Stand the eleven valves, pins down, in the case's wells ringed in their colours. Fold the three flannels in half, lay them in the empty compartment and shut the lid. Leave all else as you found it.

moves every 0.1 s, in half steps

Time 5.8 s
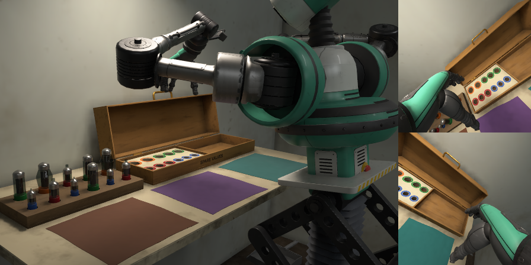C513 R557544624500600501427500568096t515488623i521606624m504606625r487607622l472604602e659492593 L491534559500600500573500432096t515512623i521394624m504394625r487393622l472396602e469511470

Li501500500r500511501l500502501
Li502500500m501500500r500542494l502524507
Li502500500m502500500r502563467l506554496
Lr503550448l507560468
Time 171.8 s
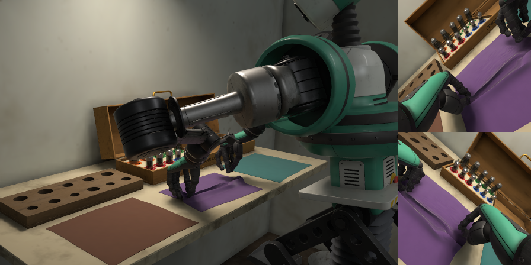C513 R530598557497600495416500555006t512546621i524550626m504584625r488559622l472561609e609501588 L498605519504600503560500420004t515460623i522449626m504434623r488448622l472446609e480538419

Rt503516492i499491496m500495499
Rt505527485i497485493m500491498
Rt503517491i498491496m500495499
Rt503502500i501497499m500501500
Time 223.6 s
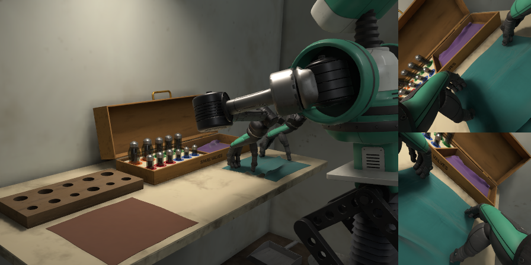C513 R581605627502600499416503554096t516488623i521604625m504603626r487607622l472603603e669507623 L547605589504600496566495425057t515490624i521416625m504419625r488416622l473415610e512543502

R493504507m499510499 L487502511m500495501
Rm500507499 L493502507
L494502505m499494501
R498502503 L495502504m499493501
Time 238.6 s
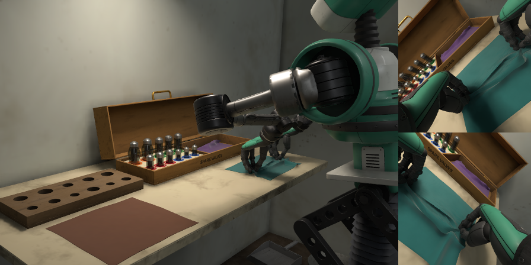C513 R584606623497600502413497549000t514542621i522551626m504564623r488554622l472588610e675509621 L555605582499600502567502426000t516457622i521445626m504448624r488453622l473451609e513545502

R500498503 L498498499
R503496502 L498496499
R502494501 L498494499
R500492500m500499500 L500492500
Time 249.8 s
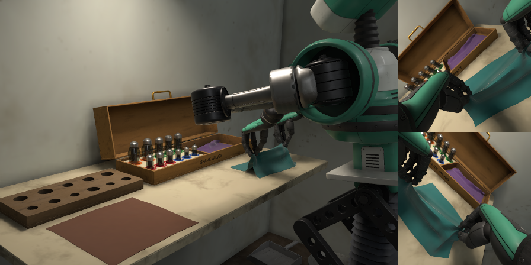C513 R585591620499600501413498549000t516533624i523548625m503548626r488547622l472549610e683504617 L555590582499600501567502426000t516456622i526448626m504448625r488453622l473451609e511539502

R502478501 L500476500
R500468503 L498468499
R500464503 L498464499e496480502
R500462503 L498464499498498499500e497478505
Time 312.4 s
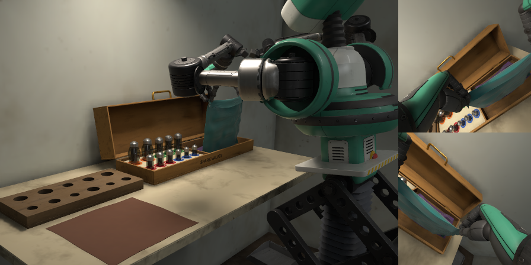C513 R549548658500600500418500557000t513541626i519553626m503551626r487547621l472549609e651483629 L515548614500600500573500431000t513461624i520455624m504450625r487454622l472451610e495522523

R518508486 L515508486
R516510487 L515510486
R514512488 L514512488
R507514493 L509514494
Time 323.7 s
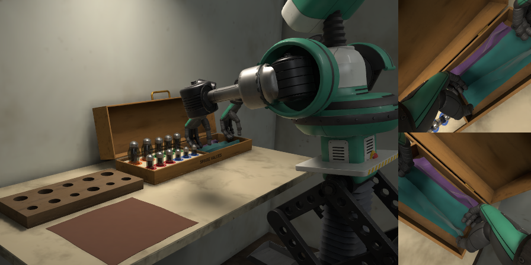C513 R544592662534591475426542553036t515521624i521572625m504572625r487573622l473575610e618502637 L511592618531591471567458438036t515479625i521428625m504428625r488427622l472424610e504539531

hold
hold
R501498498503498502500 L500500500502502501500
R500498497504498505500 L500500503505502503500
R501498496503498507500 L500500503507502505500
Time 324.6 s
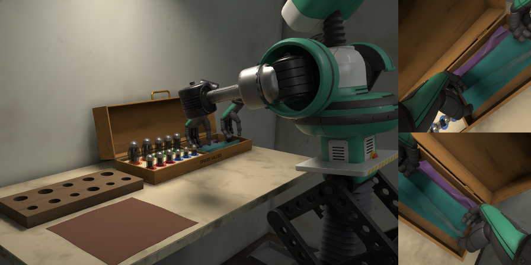C513 R543592662528594480422535552036t515521624i521572625m504572625r487573622l473575610e621500638 L510592619525594476567465435036t515479625i521428625m504428625r488427622l473425610e503539529

R501500496505496506500 L500500503505502506500
R501500496505496506500 L500500503507502507500
R500500497504498508500 L500500503508502506500
R501500498504498508500 L499500502507502505500
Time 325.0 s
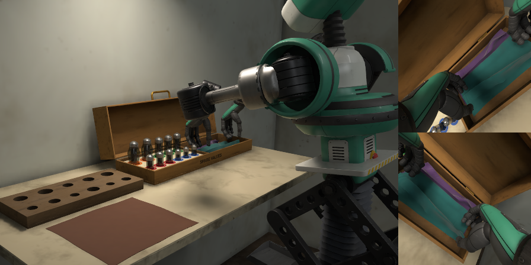C513 R543593661523596484419528552036t515521624i521572625m504572625r487573622l473575610e624499638 L510592620521596480568471432036t515479625i521428625m504428625r488427622l473425610e502540528

R501500498504498508500 L500498503505502506500
R500498497506498509500 L500498503505502506500
R501498496506498509500 L498500503505502506500
R501500496504498508500 L499500502507502505500
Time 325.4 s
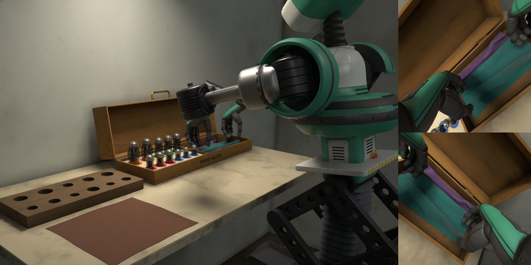C513 R543593661518598488417522552036t515521624i521572625m504572625r487573622l473575610e626498638 L510592621517597483568476430036t515479625i521428625m504428625r488427622l473425610e501540527

R501500496504498508500 L500500503508502506500
R500500497504498508500 L500500503505502506500
R500500497504496508500 L500498503505502506500
R501500498504496508500 L499498504505502506500
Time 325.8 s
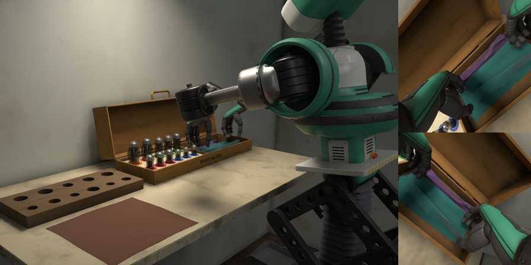C513 R542593660512599492415515550036t515521624i521572625m504572625r487573622l473575610e628497638 L509592622512599488567483428036t515479625i521428625m504428625r488427622l473425610e500540526

R502500497504498508500 L499500504505502506500
R501500498504498508500 L500500503507504505500e493496495
R500500497504498508500e500492497 L499500502508504506500
R501502496505498506500 L497500500507502507500
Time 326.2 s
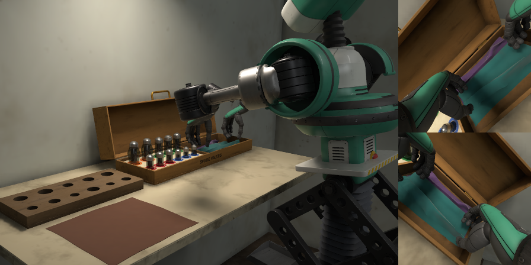C513 R542593660507600495413508549036t515521624i521572625m504572625r487573622l473575610e630497638 L509592623507599492566489426036t515479625i521428625m504428625r488427622l473425610e499540525

R500500497505498506500 L502500501505502506500
R502502497504498508500 L502502501507502505500
R501500498504498508500 L500502503507502505500
R500500497504496508500 L500502503505502506500
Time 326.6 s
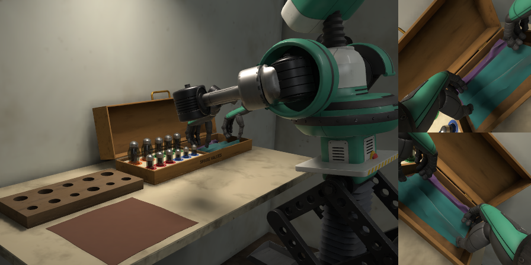C513 R542593660502600499412502548036t515521624i521572625m504572625r487573622l473575610e631496638 L509593623503600497566496425036t515479625i521428625m504428625r488427622l473425610e499541523

R500502497504496508500 L499500502505502506500
R501506496503498507500 L499504502
R499508494 L498508503503500502500
R498510496502500501500 L498512503
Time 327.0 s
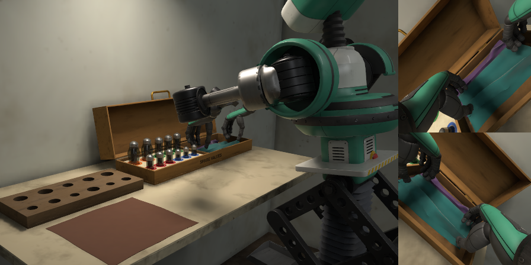C513 R542594659497600501412497547036t515521624i521572625m504572625r487573622l473575610e634499638 L508594624500600500565500424036t515479625i521428625m504428625r488427622l473425610e499542523

R498514499 L498512503
R500516500 L498514503
R499514502 L499514502
R498514499 L499514502
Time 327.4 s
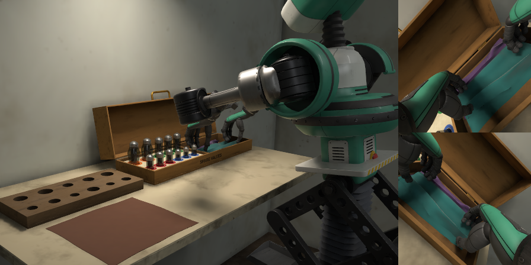C513 R541597659497600502412497547036t515521624i521572625m504572625r487573622l473575610e633501639 L508597625500600500565500424036t515479625i521428625m504428625r488427622l473425610e499543523

R498514499 L499514502
R500514500 L499512502
R500514500 L499510502
R500508500 L500506500
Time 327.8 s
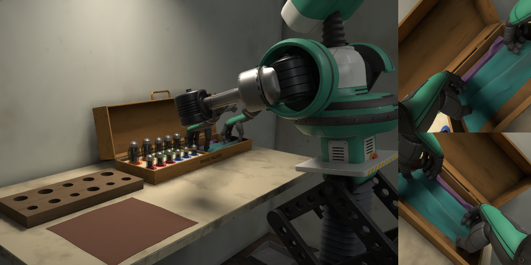C513 R541601659497600502412497547036t515521624i521572625m504572625r487573622l473575610e632503640 L507599625500600500565500424036t515479625i521428625m504428625r488427622l473425610e500544524

hold
hold
hold
R500502500 L500502500
R500504500 L500504500
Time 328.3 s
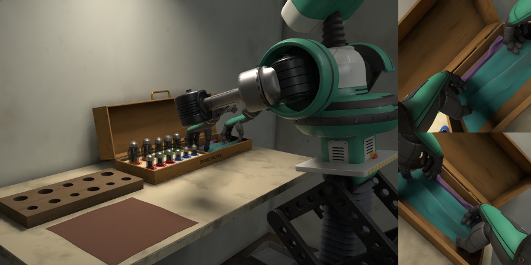C513 R541601659497600502412497547036t515521624i521572625m504572625r487573622l473575610e632504640 L507600625500600500565500424036t515479625i521428625m504428625r488427622l473425610e500544523

R498504499
R497504500 L500502500
hold
hold
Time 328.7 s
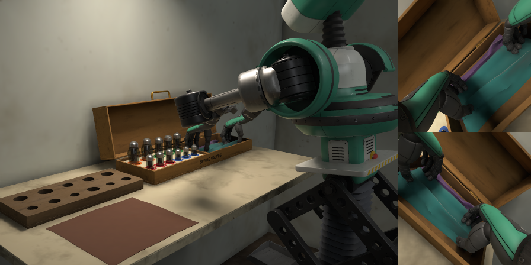C513 R541602659497600502412497547036t515521624i521572625m504572625r487573622l473575610e631504640 L507601625500600500565500424036t515479625i521428625m504428625r488427622l473425610e500545523

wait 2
L501502498
R501502498
R501504498 L500504500
R500504500
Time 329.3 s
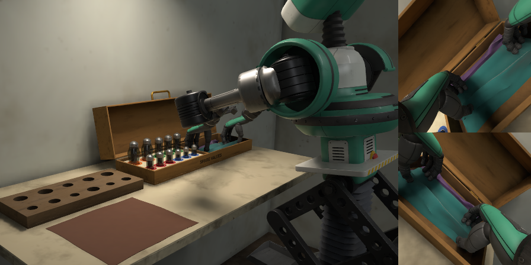C513 R541603659497600502412497547036t515521624i521572625m504572625r487573622l473575610e631505640 L507601625500600500565500424036t515479625i521428625m504428625r488427622l473425610e500545523

hold
hold
hold
R499500502t500494500i500506500m500507500r500506500l500506499 Lt500506500i500494500m500494500r500495500l500495500
R496500502t500489500i500512500m500514500r500511500l500510500 L500502500t500513499i500489500m500489500r500489500l500490500
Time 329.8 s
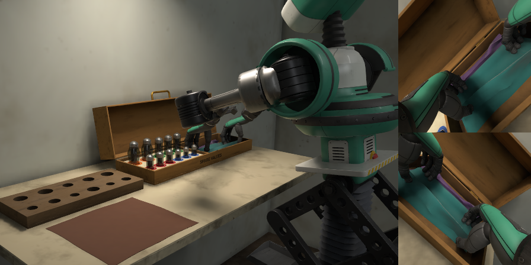C513 R541603660497600502412497547042t515518625i521575625m504576625r487576622l472578609e631505640 L507601625500600500565500424042t515481625i521425625m504424625r488424622l473422610e500545524

R495500504t500484500i500516501m501521500r500514500l500515499 Lt500521499i500485500m500485500r500486500l500488500
R495500504t500486500i500514500m501521499r500513500l500512498 Lt500520499i500483500m500483500r500484500l500487498
R495500504i500508500m501516499 Lt500514500i500486500m500482500r500486500l500490497
R494500501m500510499l500502499 Lt500506500i500491500m501485499r500490500l500491497
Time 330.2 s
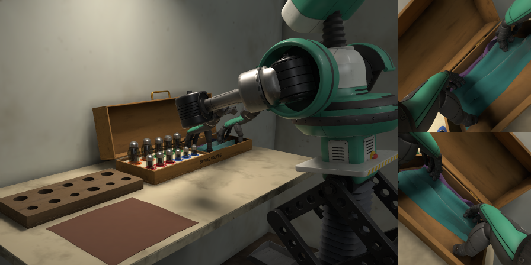C513 R540603660497600502412497547076t515504625i521591625m505598624r487590622l473590609e630505640 L507602625500600500565500424081t515502624i521406625m504406626r487407622l472407608e501545524

R493500503m499497501 Lm501489499
R495500504m499492501
R495500504498500499500m500491501 Lm500498500
R496500502 Lm500501500
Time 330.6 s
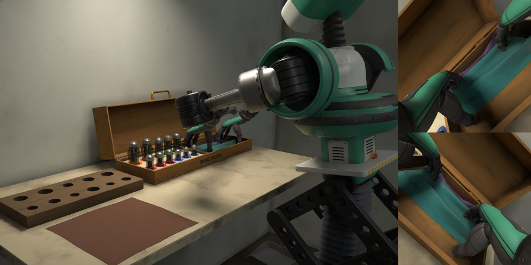C513 R538603661498600501412497547075t515502624i521591625m504594625r487591622l473590609e628504639 L507602625500600500565500424090t515504624i521402625m504397625r487402622l472402605e501545524

R495500504m500496500 Lm500502500
R495500504m500497500 Lm500504500
R495500504 Lm500505501
R496500502
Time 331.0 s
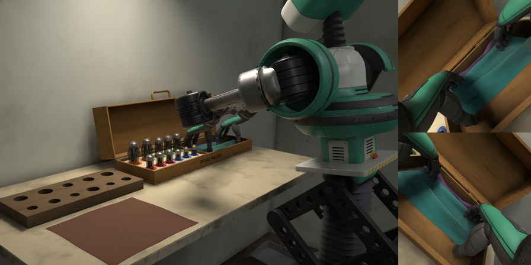C513 R537603662498600501412497547073t515502624i521591625m504590625r487591622l473590609e626504639 L507602625500600500565500424088t515504624i521402625m504400625r487402622l472402605e501545524

hold
L501500498502500501500
Rm500501500
Rm500502500
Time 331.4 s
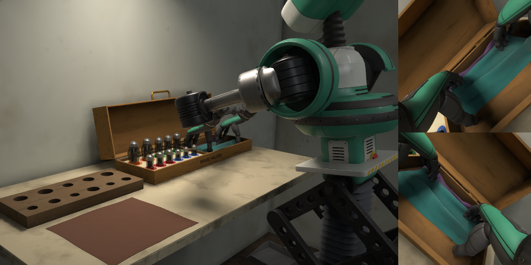C513 R537603662498600501412497547073t515502625i521591625m504590625r487591622l473590609e626504639 L507602625499600501565501424087t515504624i521402625m505402626r487402622l472402605e500545523

hold
R499500502m500502501
Rm500502501
hold
Rm499502500
Rm499502500
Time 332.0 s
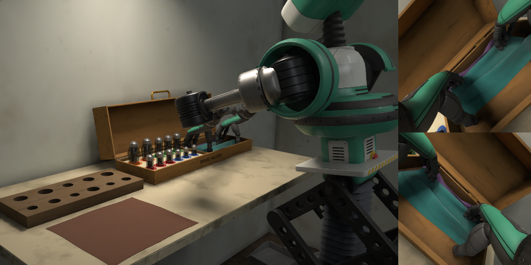C513 R537603662498600501412497547074t515502625i521591625m504591626r487591622l473590609e626504639 L507602625499600501565501424087t515504624i521402625m505402626r487402622l472402605e500545523

hold
Rm500502500
R500500500500500497500 L500498500498500499500
R500498500496500492500e481486496 L499496502493500495500
R499494502494500488500 L498494503490500493500
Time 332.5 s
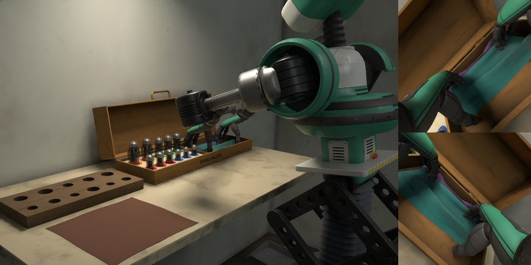C513 R537602662501600499412501547075t515502625i521591625m504592625r487591622l473590609e624502639 L507601625501600498565498424087t515504624i521402625m505402626r487402622l472402605e501545524

R498494503495500487500e477490494 L498494503491500491500
R497496500495500489500 L500496500493500493500
L500498500
Rm501500500
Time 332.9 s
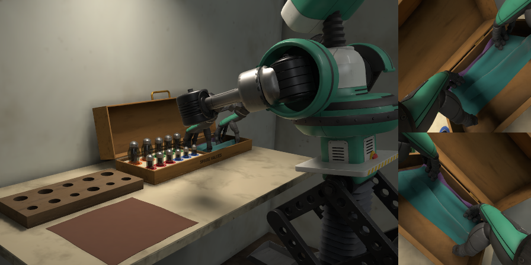C513 R537602662507600497412508546075t515502625i521591625m503593625r487591622l473590609e621501638 L507601625505600494565492424087t515504624i521402625m505402626r487402622l472402605e501544526

hold
R500500500
R501500498t500504500i500495500m500495500r500495500l500495500 L501500498t500493501i500506500m499505500r500505500
R504500498m500490500 L502500497i500511500m499511500r500510500l500504502
R507500497t500504500i500495500m500495500r500495500 L505500496t500494500m500510500r500510500l500505502
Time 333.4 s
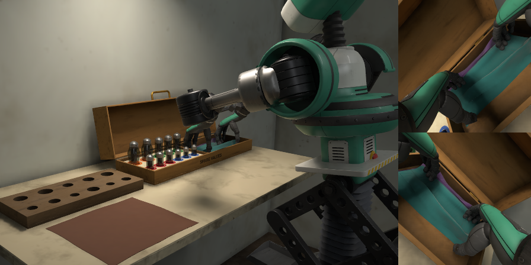C513 R537602662507600497412508546066t515505625i521587625m504586625r487587622l473585609e621501638 L508601625505600494565492424073t515498625i521411625m504410626r487409622l472404606e501544525

R508500496t500504500i500495500m500495500r500495500 L506500495t500497500m500505500r500504500l500506503
R507500493t500504500m500497500 L506500495t500497500m500502500r500502500l500506502
R506500495t500504500i500497500 L506500495t500500499r500502500l500505502
R507500497t500503500m500499500r500495500l500496500 L506500495t500495500i500503500m500502499r500506500l500508501
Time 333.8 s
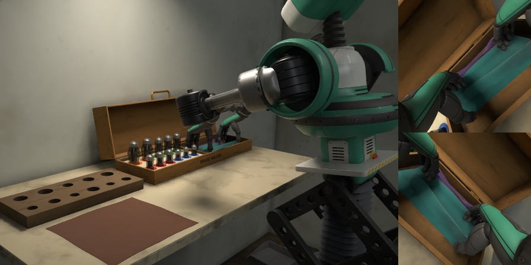C513 R539602661507600497412508546058t515510625i521583625m504583625r487583622l473585609e622500638 L509601624505600494565492424068t515496624i521413625m504413626r488413622l472411609e501544525

R508500496t500509500i500495500m500497500r500494500l500494500 L505500496t500499500i500501500m500501500r500501500l500501500e497494498
R506500495t500501500i500499500m500499500r500499500l500499500 L505500496t500496500i500502500m500501500r500501500l500501499
R506500495i500501500r500504500l500503500 L505498496t500499500i500499500m500499500r500497500l501497500
R508500496 L506498495
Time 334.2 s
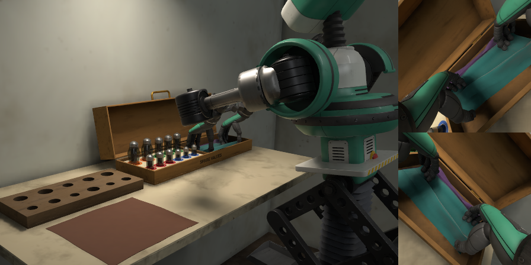C513 R540602660507600497412507546055t515512625i521581625m504582625r487582622l473584609e623500638 L510601623505600494565492424063t515492624i521415625m504414625r488414622l472412609e501544525

R508500496 L503498495l500498500
R505500496 L502500497
Rm499500500
L503500500
hold
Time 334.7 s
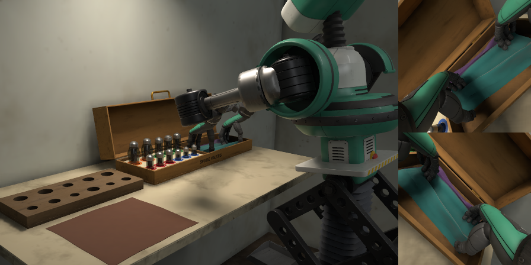C513 R541602659507600497412507546056t515511625i521582625m504583625r487583622l473584609e624500638 L511601623505600494565492424064t515492624i521414625m504413625r488413622l472411609e500544524

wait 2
L500502500
hold
Rm501500500 L500502500
hold
Lm500501500
hold
Li500499500
Lt500497500i500503500m500503500r500502500l500501500
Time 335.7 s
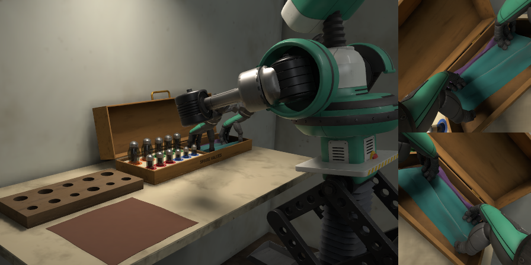C513 R541602659507600497412508546056t515511625i521582625m504583625r487583622l473584609e624500638 L511601623505600494565492424064t515493624i521414625m504414625r488413622l472411609e500544524

Rm500499500 L501502498t500495500i500505500m500505500r500505500l500506500
L504502498t500495500i500505500l500508500
L505502496t500495500i500505500m500505500r500505500l500506499
L505502496t500496500i500505500m500505500r500505500l500501499
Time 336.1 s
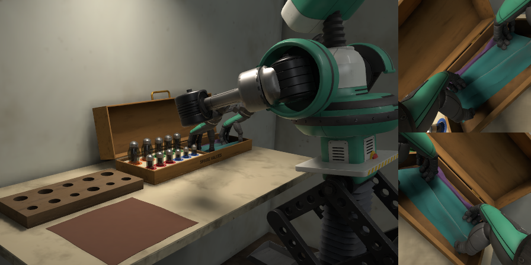C513 R541602659507600497412507546056t515511625i521582625m504582625r487583622l473584609e624500638 L511601622505600494565492424054t515487624i521419625m504418625r488418622l473420610e500544524

L503502495t499500500i500501500m500500501r500506500l500502500
Rm499500500 L503500495t500492499i500505500m500502500r500505500l500503500
L503502495t500499500i500502500m500502500r500500499l500501500
L505502496t500494500i500504500r500503500l500503500
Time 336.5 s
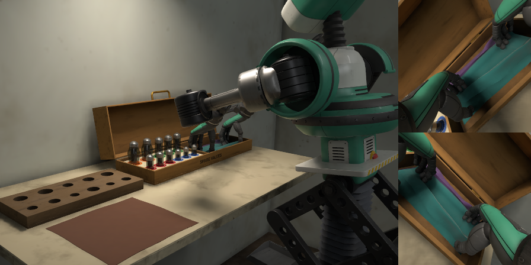C513 R541602659507600497412508546056t515511625i521582625m504582625r487583622l473584609e624500638 L512601621505600494565492424045t515482624i521422625m504421625r488424622l472422609e500544523

Lt500502500i500501500r500498500l500498500
L504502498
Lm500501500
hold
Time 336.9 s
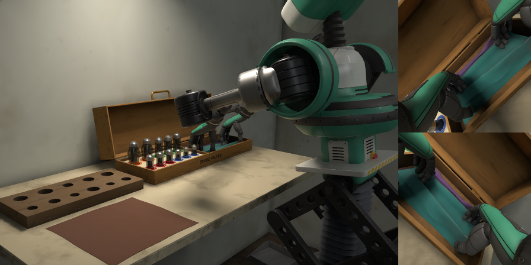C513 R541602659507600497412508546056t515511625i521582625m504582625r487583622l473584609e624500638 L513601621505600494565492424046t515484624i521423625m504423625r488422622l472420609e500545523

Rm501500500 L501502498
hold
L501500498500500500500
R503494500502500504500m500501500 L500494500502500501500
R504490501504500508500e513492499 L497488500505500503500m501500501
R504490501503500510500 L497484500508500506500
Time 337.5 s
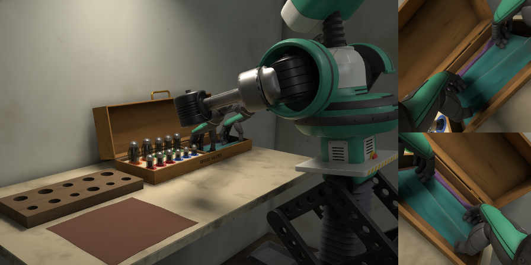C513 R541601660504600498412504546056t515511625i521582625m504583625r487583622l473584609e626499638 L512601621504600496565494424046t515484624i521423625m504423625r488422622l472420609e500544523

R506494499503500510500 L497484500509500509500
L498490499m499500499
Lm499500499
hold
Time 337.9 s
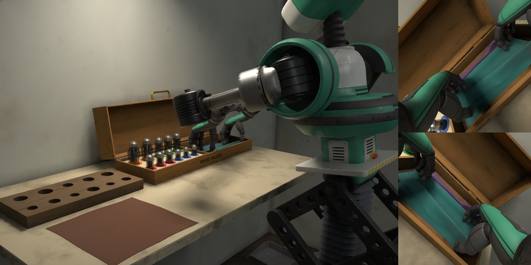C513 R542600660500600500411500547056t515511625i521582625m504583625r487583622l473584609e629500639 L512598621500600500565500424046t515484624i521423625m504423625r488422622l472420609e499544521

hold
hold
Rt500503500i500497500m500497500r500497500l500496500
R504500498t500505500i500495500m500495500r500495500l500494500
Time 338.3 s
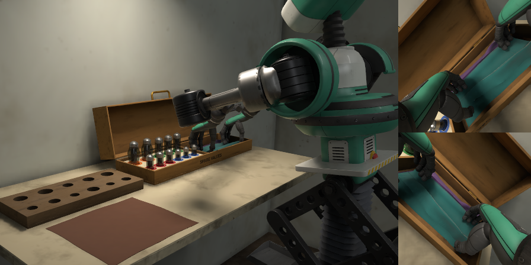C513 R542600660500600500411500546053t515513625i521581625m504581625r487582622l473582609e629500638 L512598621500600500565500424046t515484624i521423625m504423625r488422622l472420609e499544521

Ri500495500m500495500r500495500l500494500
R502498497t500504500i500495500m500495500r500495500l500494500
R502498497t500504500i500495500m500495500r500495500l500494500
Rt500504500i500495500m500495500r500495500l500494500
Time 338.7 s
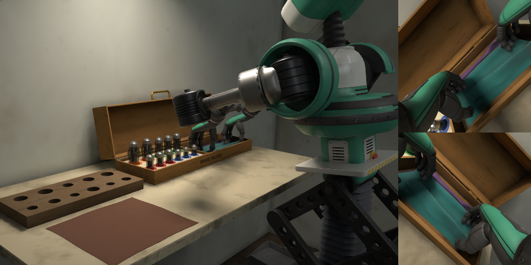C513 R542600659500600500411500547041t515518625i521574625m504575625r487575622l473574609e630500639 L512598621500600500565500424046t515484624i521423625m504423625r488422622l472420609e499544521

R504500498t500504500i500495500m500495500r500495500l500495500
R504500498t500504500i500495500m500495500r500495500l500495500
R504500498t500505500i500495500m500495500r500495500l500495500
R502498497t500505500i500494500m500495500r500495500l500495500
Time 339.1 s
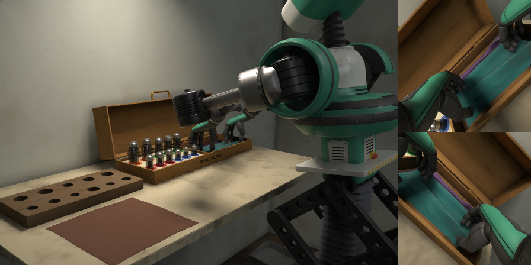C513 R543600659500600500411500547030t515523625i521568626m504568625r487569622l472568609e631500639 L512598621500600500565500424046t515484624i521423625m504423625r488422622l472420609e499544521

R502498497t500505500i500494500m500495500r500495500l500496500
R502500497t500505500i500494500m500495500r500495500l500495500
Rt500505500i500494500m500495500r500494500l500496500
Rt500505500i500494500m500495500r500494500l500496500
